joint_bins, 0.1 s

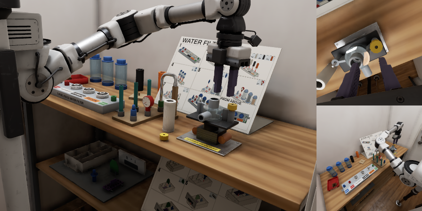R joints 1 112 80 87 69 101 101, 594 -392 165, 1 0 -100, -22 -98 0, 36. Torso joints 550. Base. Camera -127 -758 365, 73 61 -31, 65 -76 5

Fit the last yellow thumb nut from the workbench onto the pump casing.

124 131 129 133 123 124 93 82 128 128 128 128
